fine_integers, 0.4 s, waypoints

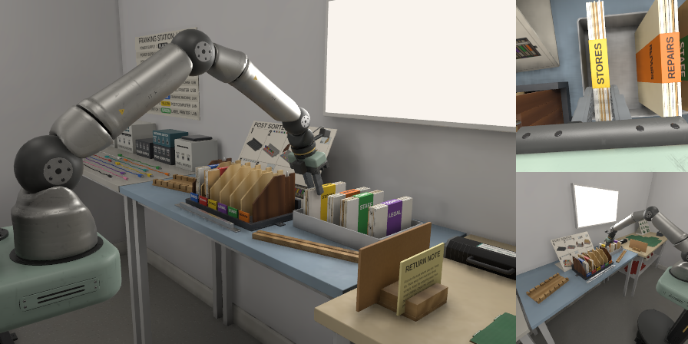R 759 26 914, 37 1 -93, 3 -100 0, 23. Base. Camera -140 -875 1238, 59 78 -21, 80 -61 0
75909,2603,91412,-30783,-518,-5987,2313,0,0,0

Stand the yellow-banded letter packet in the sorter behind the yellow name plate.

75909,2603,93712,-30790,-515,-5982,0,-1,-1,0
